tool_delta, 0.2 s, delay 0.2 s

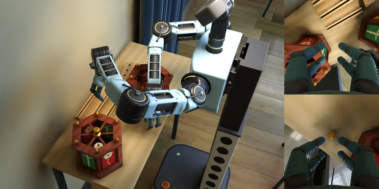R 73 1240 978, 0 100 0, -35 0 94, 27, tips 19 -21 131, 19 22 131, -19 22 132, -19 -22 131. L -140 1040 976, 0 100 0, 78 0 62, 28, tips 18 22 131, 19 -22 131, -19 -22 131, -19 22 131. Base. Camera 1285, 2 73 68, 100 -2 0

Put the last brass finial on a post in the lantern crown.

R500500523500500500499t500502500i500498500m500497499r500503499 L500500500500500500499t500500500i500500500m500500500r500500500 B500500500
